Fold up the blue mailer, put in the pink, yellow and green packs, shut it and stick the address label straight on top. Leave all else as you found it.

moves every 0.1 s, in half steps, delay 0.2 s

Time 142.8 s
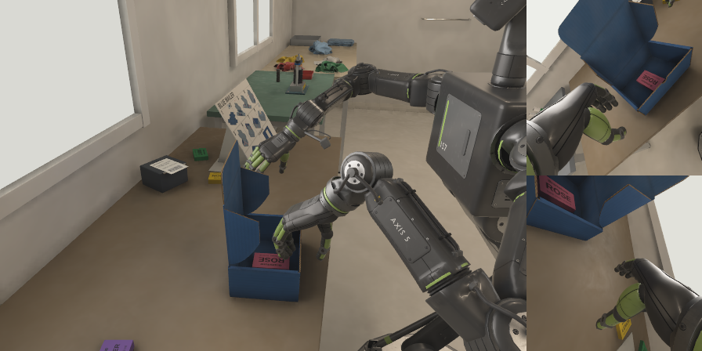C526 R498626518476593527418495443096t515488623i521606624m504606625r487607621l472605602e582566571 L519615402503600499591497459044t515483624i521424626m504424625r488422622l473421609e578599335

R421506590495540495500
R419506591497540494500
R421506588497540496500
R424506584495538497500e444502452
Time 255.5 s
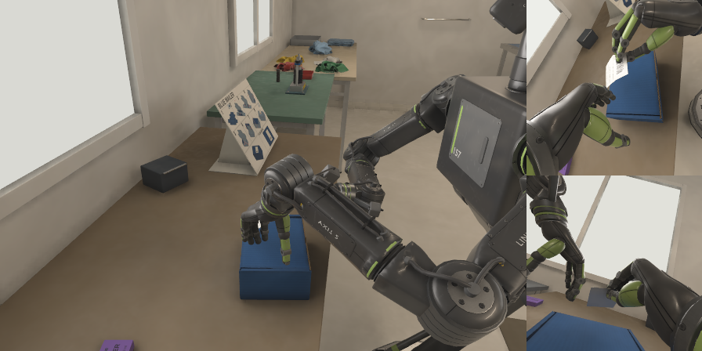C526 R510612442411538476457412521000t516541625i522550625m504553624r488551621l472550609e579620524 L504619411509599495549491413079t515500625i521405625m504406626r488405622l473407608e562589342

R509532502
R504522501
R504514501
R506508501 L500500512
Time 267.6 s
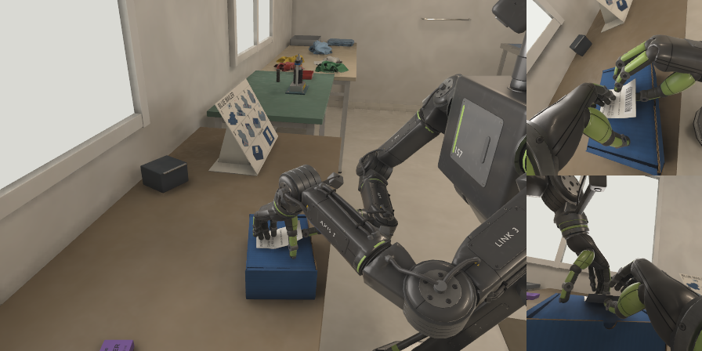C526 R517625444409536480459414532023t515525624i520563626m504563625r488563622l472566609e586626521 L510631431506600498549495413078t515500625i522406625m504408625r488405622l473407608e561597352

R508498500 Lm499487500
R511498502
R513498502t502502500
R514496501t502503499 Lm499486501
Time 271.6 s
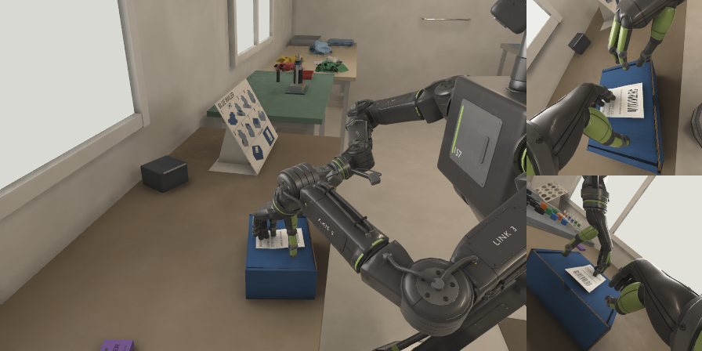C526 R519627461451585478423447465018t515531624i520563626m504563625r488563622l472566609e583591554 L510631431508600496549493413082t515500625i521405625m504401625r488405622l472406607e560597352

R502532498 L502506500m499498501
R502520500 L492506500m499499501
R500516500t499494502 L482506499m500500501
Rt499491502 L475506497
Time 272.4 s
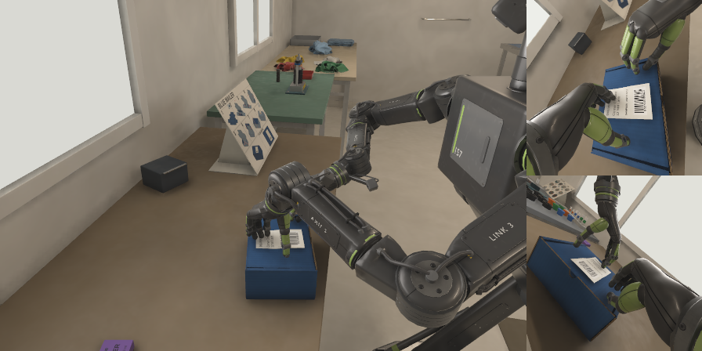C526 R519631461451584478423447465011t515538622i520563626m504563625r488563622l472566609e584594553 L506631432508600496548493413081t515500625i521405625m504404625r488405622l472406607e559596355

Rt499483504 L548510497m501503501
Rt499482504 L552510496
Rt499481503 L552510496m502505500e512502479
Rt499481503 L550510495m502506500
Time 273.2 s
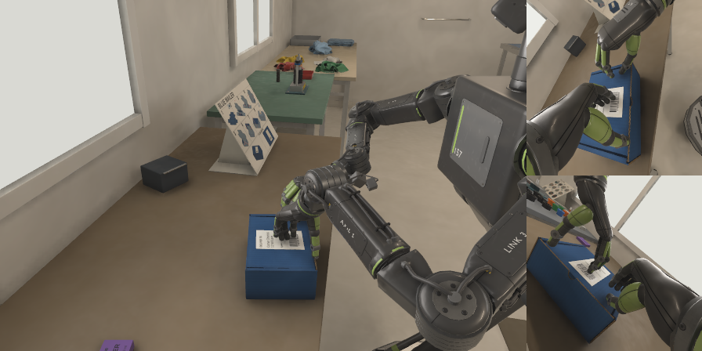C526 R519631461451584478423446465013t515535623i520563626m504563625r488563622l472566609e584594553 L524631431507600496549493413079t515500625i521405625m503406625r488405622l472405607e564599346

L532506496
Rt499476503 L520506498
Rt499476503
Rt499475503 Lm501501500
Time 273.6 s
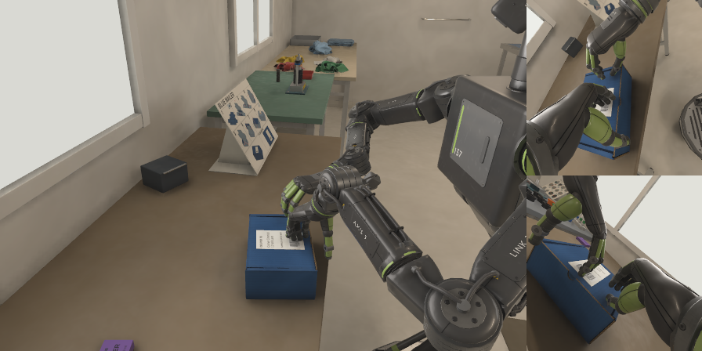C526 R519630461451584478423446465015t515534623i520563626m504563625r488563622l472566609e584594553 L530632431507600496549493413079t515500625i521405625m504407625r488405622l472405607e566600344

Rt499475503
R502514502t499468502i501507500m500506500r500507500l500507500 L504502497t500507500i500494500m501493501r500494500l500494497
R502494502t500453498i501518500m501513500r500517500l500515500 L504480497t500512498i500491500m501485501r500489500l500490495
R503472504t500445494i500520500m500519500l500520500e491476506 L504458497m501483501
R504460511t500452492i500515499m500515500r500512500l501514500 L504444491i500495499m500491499r500494500l499494497
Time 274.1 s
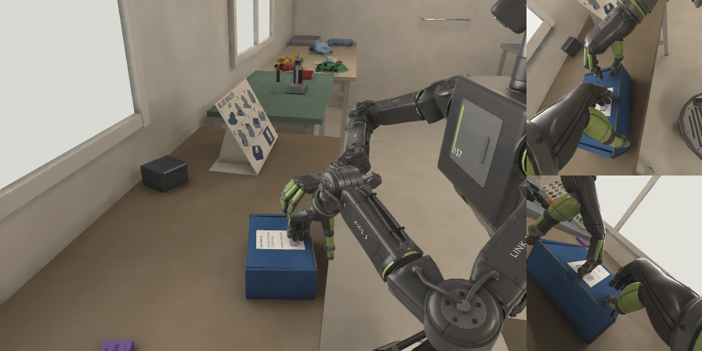C526 R518629461451584478423446465031t516525625i521571626m504570625r488571622l472573609e583593553 L530630431508600495549492413092t515507625i521399625m505400626r487399622l473401605e566599344

R504458522t501470492m500509500r500508500 L508444480m499499499r500498500
R500458535t501498499i500502500l501502500 L514456465m499502499
R498464543t499520505l500501500 L518466454m499502500
R497472547t498525505 L517474448
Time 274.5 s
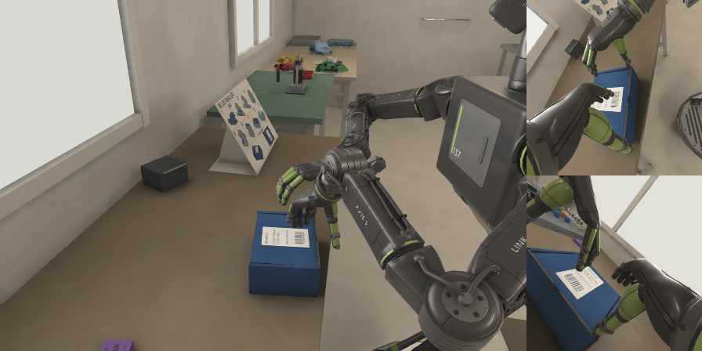C526 R518620466452585479422447466090t517480619i521585625m504585625r488585622l473587609e585586557 L531620427509599495549491413096t515512623i521394624m504393625r487393622l472395602e565594341

R497474549t498520503 L516474446
R497474551t499511501 L516476446
R497474551 L517476448
R498476553 L516476446
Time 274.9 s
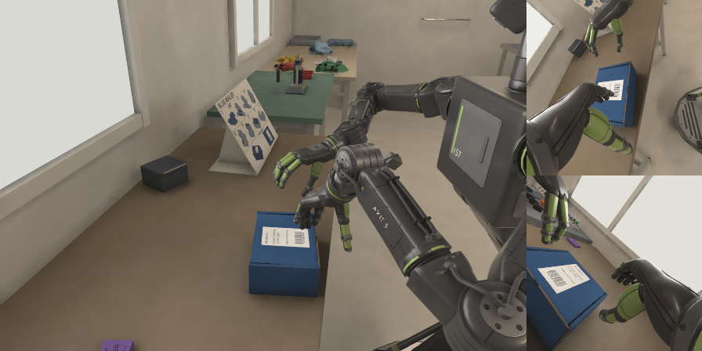C526 R517614478452585479423447466064t515507625i521585626m504585625r488585622l473588609e593579564 L535614414509600495549492413096t515512623i521394624m504394625r487393622l472395602e571590332

R497478547 L515478450
R497484529 L511486470
L506494489
R500498502
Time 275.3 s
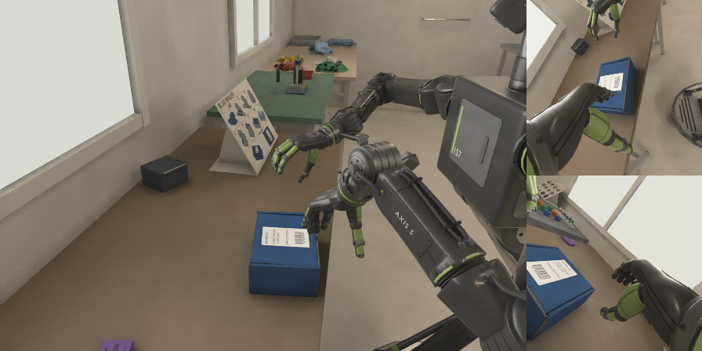C526 R517610486452585478423447466063t515508625i521585626m504585625r488585622l473588609e601573568 L537610406509600495549492413096t515512623i521394624m504394625r487393622l472395602e577587325

hold
hold
hold
R504498497
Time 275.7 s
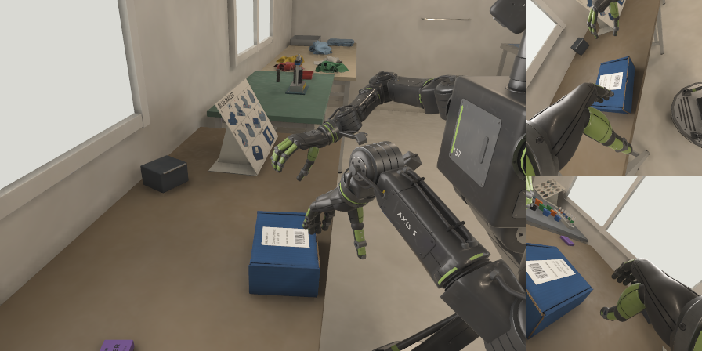C526 R516610486452585478422447466063t515508625i521585626m504585625r488585622l473588609e601573568 L537610406509599495549491413096t515512623i521394624m504394625r487393622l472395602e577587325

R506496497 L502498498
R506496497
hold
hold
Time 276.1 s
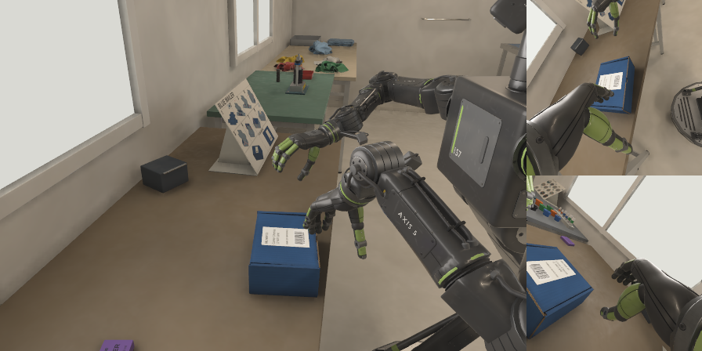C526 R517610486452585479422447466063t515508625i521585626m504585625r488585622l473588609e601573568 L537610406509599495549491413096t515512623i521394624m504394625r487393622l472395602e577587325

L502500500
hold
hold
hold
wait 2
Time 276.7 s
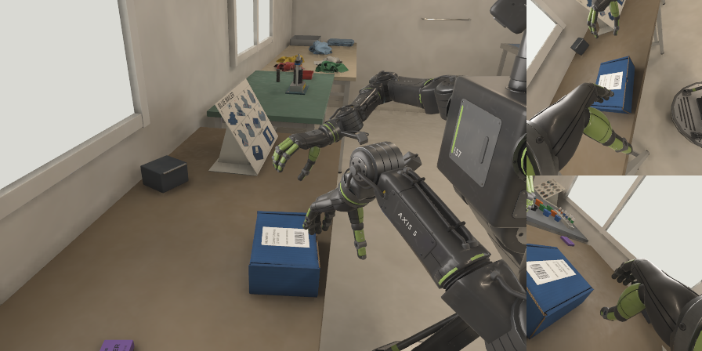C526 R517610486452585478422447466063t515508625i521585626m504585625r488585622l473588609e601573568 L537610406509599495549491413096t515512623i521394624m504394625r487393622l472395602e577587325

hold
hold
hold
hold
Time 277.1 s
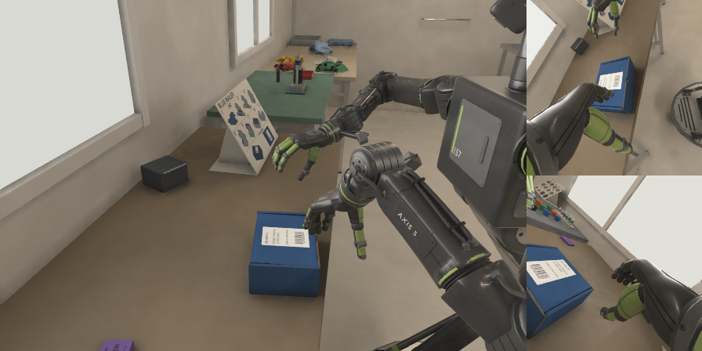C526 R517610486452585478422447466063t515508625i521585626m504585625r488585622l473588609e601573568 L537610406509599495549491413096t515512623i521394624m504394625r487393622l472395602e577587325

hold
hold
hold
hold
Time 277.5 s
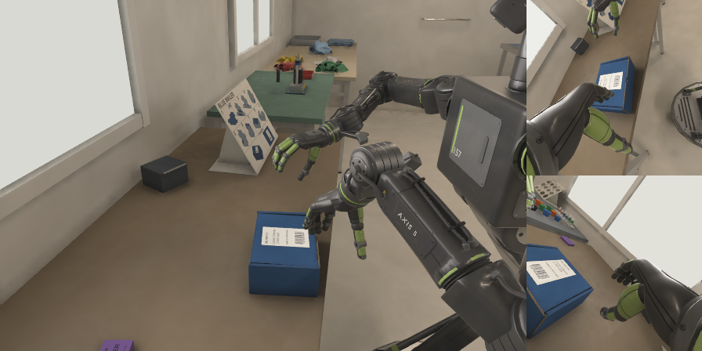C526 R517610486452585478422447466063t515508625i521585626m504585625r488585622l473588609e601573568 L537610406509599495549491413096t515512623i521394624m504394625r487393622l472395602e577587325

done
